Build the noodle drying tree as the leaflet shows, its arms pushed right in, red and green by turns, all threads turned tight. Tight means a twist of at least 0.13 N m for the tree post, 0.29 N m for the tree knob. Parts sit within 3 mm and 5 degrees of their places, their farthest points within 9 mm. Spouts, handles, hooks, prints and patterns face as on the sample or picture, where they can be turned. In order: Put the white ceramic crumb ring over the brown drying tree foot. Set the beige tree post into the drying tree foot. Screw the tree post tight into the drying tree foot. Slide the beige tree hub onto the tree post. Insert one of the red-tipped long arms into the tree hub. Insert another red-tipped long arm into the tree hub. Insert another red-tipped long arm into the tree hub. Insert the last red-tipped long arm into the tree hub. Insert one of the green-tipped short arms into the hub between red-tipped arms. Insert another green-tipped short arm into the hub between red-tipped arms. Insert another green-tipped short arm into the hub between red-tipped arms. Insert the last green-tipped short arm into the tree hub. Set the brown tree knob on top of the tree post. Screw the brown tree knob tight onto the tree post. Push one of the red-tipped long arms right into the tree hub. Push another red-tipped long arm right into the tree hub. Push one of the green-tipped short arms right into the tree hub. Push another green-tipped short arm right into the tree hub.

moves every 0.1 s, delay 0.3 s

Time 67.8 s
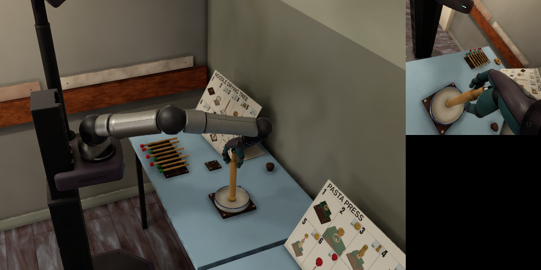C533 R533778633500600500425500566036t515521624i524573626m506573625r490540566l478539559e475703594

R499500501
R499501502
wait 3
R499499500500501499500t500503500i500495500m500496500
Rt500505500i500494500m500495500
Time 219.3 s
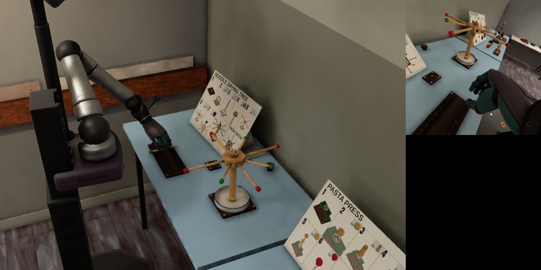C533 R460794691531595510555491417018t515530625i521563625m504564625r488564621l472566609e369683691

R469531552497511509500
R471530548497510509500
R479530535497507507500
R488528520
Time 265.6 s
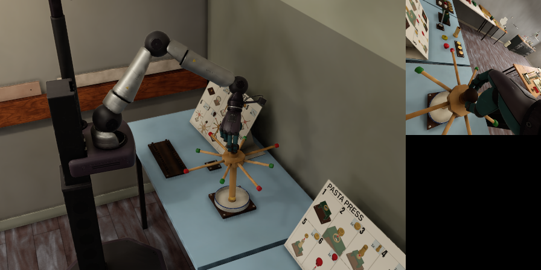C533 R533758634501600500452500412031t515523624i524569625m506569625r490543556l478542551e463671675

R499498500500548501500
R499498500501526501500
hold
hold
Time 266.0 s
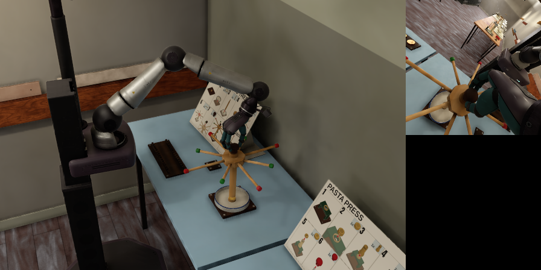C533 R533758634500600499405500469031t515523624i524569625m506569625r490543556l478542551e476683669

hold
R499498500500500500500
hold
Rt501512497i499493498m500494498
R498499500t500501500i500499500m500499500
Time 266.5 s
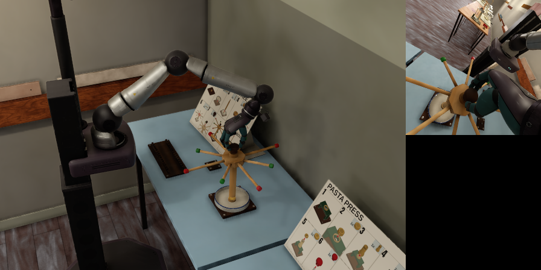C533 R533758634500600500403500476032t515523624i524569625m506569625r490543556l478542551e478684668

R499499500500495500500t500498500i500502500m500502500
R499499500500486500500t500496500i500504500m500504500
R499500500500472500500t500495500i500506500m500506500r500499502l500499501
R499500500500455500500m500506500r500498504l500499504
R498500500500442500500t500498500m500503500r500496505l501498506
R499499500500435500500r500498506l500500504e458464515
R499499500499432500500t500501500l500500502
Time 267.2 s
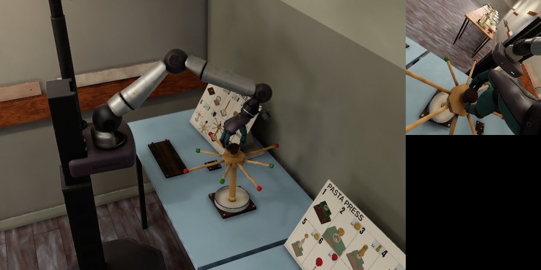C533 R533758634500600500407500463039t515519624i524573626m506573626r490543556l478542551e476683670

R499499500499431500500r500499503l500500502
R499499500499430500500r500500502
R499499500500431500500r500500502
R499500500500431500500l500500502
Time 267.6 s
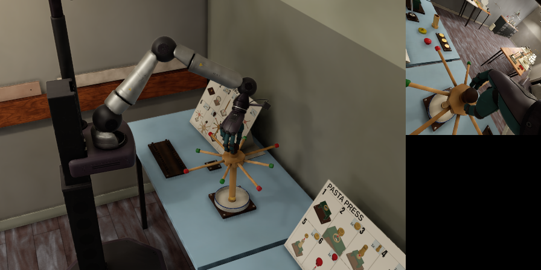C533 R533758634500600500463500407044t515517624i524576626m506576626r490540563l478540556e459668675

R499500500500431500500r500500502
R498500500500435499500
R498499500500445499500l501499501
R499499499500454499500
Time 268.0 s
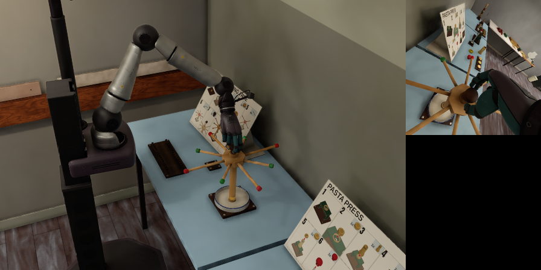C533 R533758634499600500542500409043t515518624i524576626m506576626r490540565l478540558e444657667

R499499499501460499500
R499499498501463499500
R499498498501465499500e494497451
R499498498500467499500
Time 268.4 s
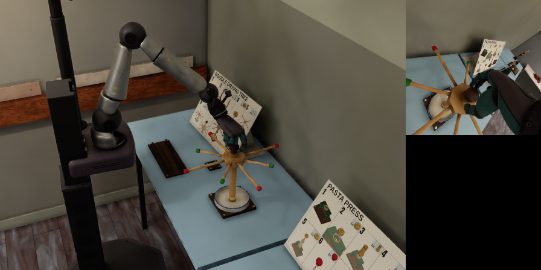C533 R533759634499600500585501448043t515518624i524576626m506576626r490540566l479539560e439653657

R500499499500467500500e497504451
R499499499500465500500e498509447
R500499500501461500500
R499498500501458500500
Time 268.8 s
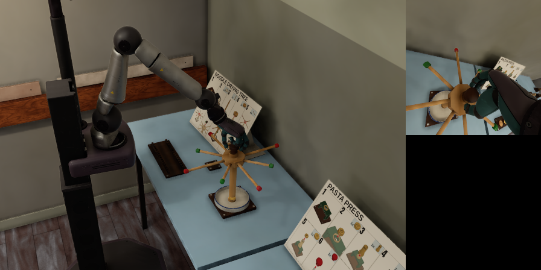C533 R533758634499600500599501487043t515518624i524576626m506576626r490540566l479539560e436651641

R500498499501452499500
R499498499501443499500
R499499499501436500500
R499499499501432500500
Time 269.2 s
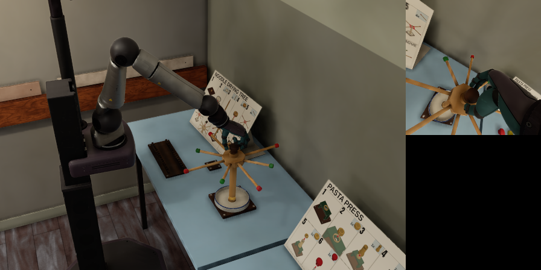C533 R533759634499600499593502536043t515518624i524576626m506576626r490540566l479539560e437657617

R499500499501431501500
R499501499501431501500
R498502500500431501500
R498502500500431501500
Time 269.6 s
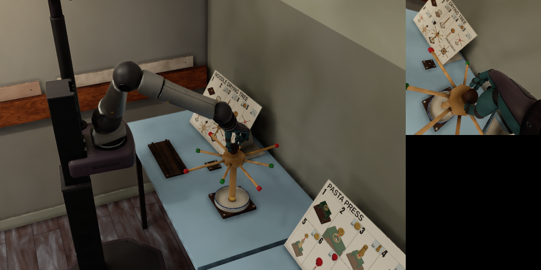C533 R533758634500600499544500590043t515518624i524576626m506576626r490540566l479539560e445673598

R498501500499431501500
R498501500499431501500
R498500501499443501500
R498500502499464502500
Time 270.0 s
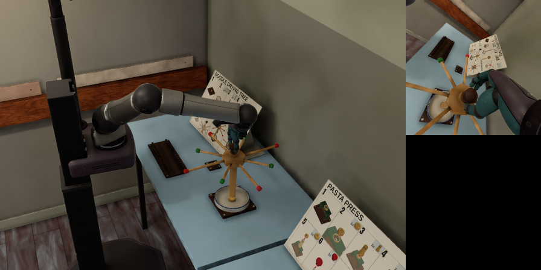C533 R533758634501600500476500597043t515518624i524576626m506576626r490540566l479539560e458684596

R498500501
hold
hold
R499500501499500500500
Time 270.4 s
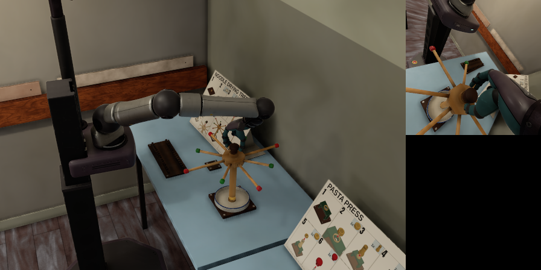C533 R533758634500600501419499558043t515518624i524576626m506576626r490540566l479539560e472693604

Rt500505500i499494500m500494500
hold
R499500501499501500500t500505500i500494500m500494500
R499500500499502500500t500499500i500494500m500494500
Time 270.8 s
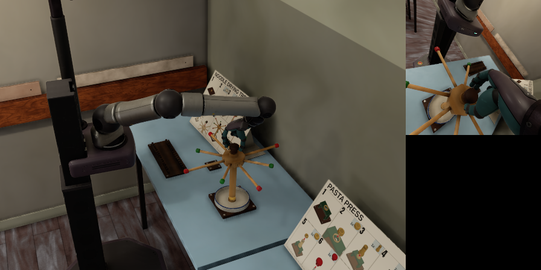C533 R533758634500600500418500557043t515518624i524576626m506576626r490540566l479539560e473693605

R499500500500503500500t500499500i500499500m500494500
R499499500500508499500t500508499i499496499m500497499r500501499l500500499
R499500500500516499500t501518496i499493498m500494497r500500497l500500497
R499500500500534499500t502524494i499489497m499491496l501500497
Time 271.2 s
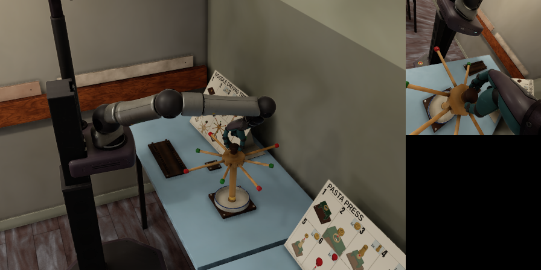C533 R533758634500600499418500558034t515521625i524570626m506570626r490540566l479539560e473693605

R499499500500551500500r500500497
R499499500500563500500t502522494i499488497m499489496r500500497l501501497
R499499500500568500500m500489496r500500497
R499499500500569499500i498488497r500500497
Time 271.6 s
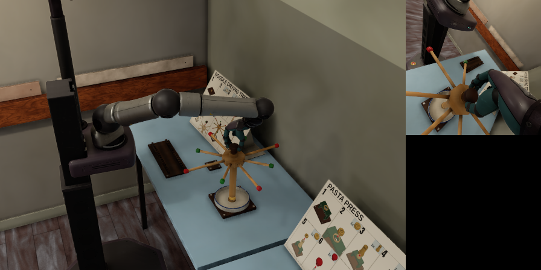C533 R533758634500600499430501571032t515523624i524569626m506569625r490540564l479539557e470691602

R498499500500570499500t503522494r500500497l500500498
R498499500500570499500
R498499501500570499500r500501497l500500498
R498499501500569498500
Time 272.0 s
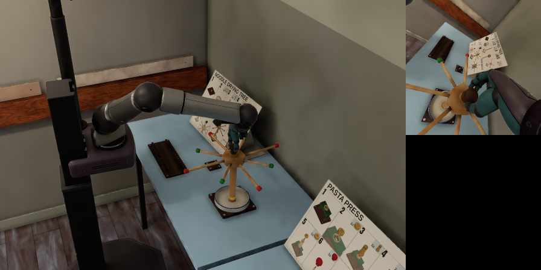C533 R533758634499600499498501600031t515523624i524569625m506569625r491540561l479540555e454680596

R498500501499567498500
R498499500499558499500r499501499l500501499
R498499500500547499500
R498499500500539499500e497483556
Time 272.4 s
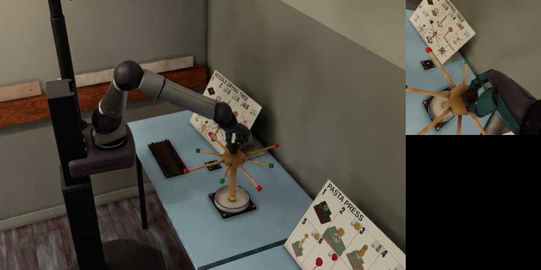C533 R533758634499600499572501570031t515523624i524569625m506569625r491540558l479540552e440664606

R498499501499535499500t504522494r500502499l500501499e500488553
R498499501499534499500
R498499501499533500500e503495553
R498499501500532500500
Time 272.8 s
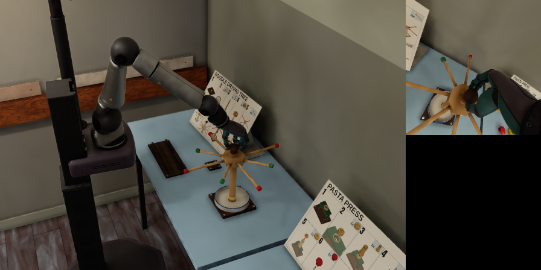C533 R533759634499600500599501510031t514523624i524569625m506569625r490541557l479541552e436653632

R498499501499532500500e505501544
R498499501499536500500
R499499501499542500500
R499499501499547500500
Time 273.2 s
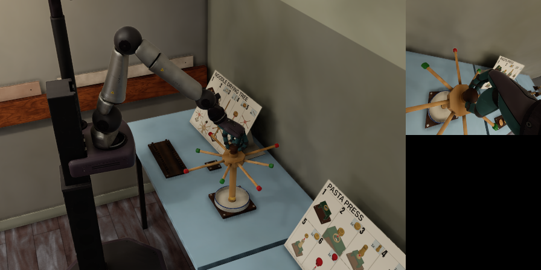C533 R533759634500600500597501476031t515523624i524569626m506569625r490543556l478542551e437651645

R499499501498554500500
R499498501498561500500
R499498501498567500500
R499498501499569500500
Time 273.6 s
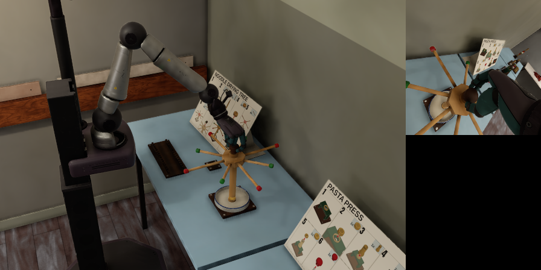C533 R533759634500600501571501430031t515523624i524569626m506569625r490543556l478542551e442654663

R499498501499569500500e548538520
R499498501500569500500
R499498501500569501500
R500498501500570501500
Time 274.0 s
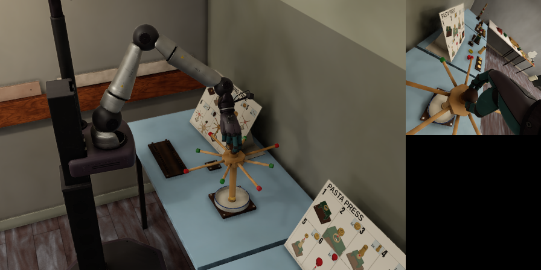C533 R533758634501600500502500400031t515523624i524569626m506569625r490543556l478542551e455665675

R500499501501569501500
R499498501501567500500
R499498500501548501500
R499498500501527501500
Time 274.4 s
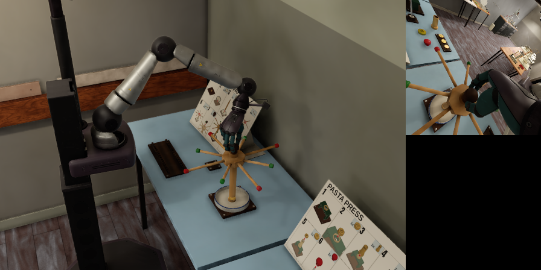C533 R533759634501600499428500431031t515523624i524569626m506569625r490543556l478542551e471679673

hold
R499498501500502500500
hold
hold
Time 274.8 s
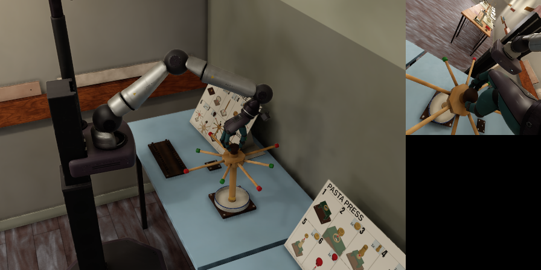C533 R533759634500600499403500476031t515523624i524569626m506569625r490543556l478542551e478684668

R499499500500499500500t501512497i499493498m500494498
R499499500500497500500t500501500i500499500m500499500
R499499500500490500500t500498500i500502500m500502500
R499499500500480500500t500496500i500504500m500504500
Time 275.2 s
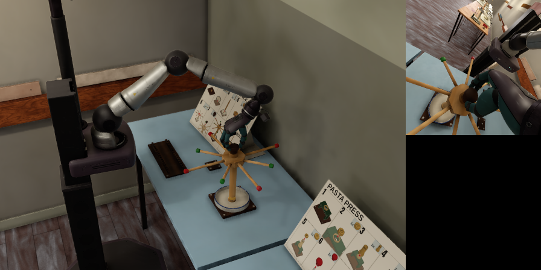C533 R533759634500600499403500477031t516523624i524569626m506569625r490543556l478542551e478685668

R499500500500462500500t499495500i500507500m500506500r500499502l500499501
R499500500500447500500m500506500r500498504l500498504
R499499500500436501500t499498500i500503500m500503500r500499503l500499503
R499499500500432501500r500499506l501499506e455461511
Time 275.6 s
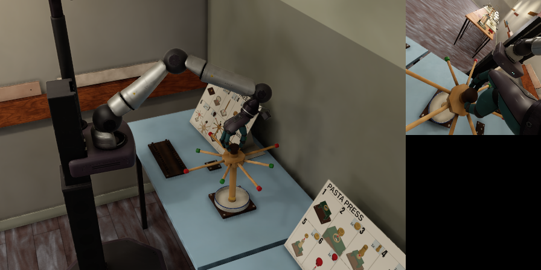C533 R533758634500600499407500463037t516520624i524573626m506572625r490543556l478542551e476683669

R499499499499431501500t500501500i500499500r500499505l501500503
R499499499500431500500r500500504l500500503
R499499500500431500500r500500502l500500502
R499499500500430500500r500500502
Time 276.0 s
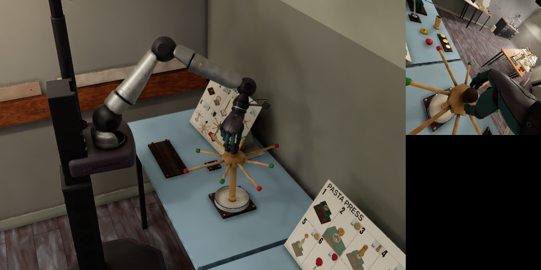C533 R533759634500600500455500411044t515517624i524577626m506576626r490541561l478540556e465673676

R499500500500430500500
R498500500500432500500l500500501
R498500500500441499500r500500501
R498499500500451499500l500499501
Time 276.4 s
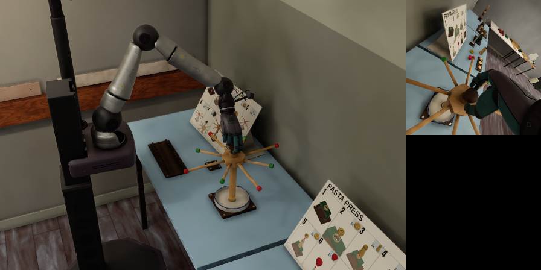C533 R533758634499600500534500406043t515518624i524576626m506576626r490541565l478540558e449660671

R499499499500458499500
R499499499500462499500
R499499498500465499500l501500500e493497453
R499498498501467499500e494500453
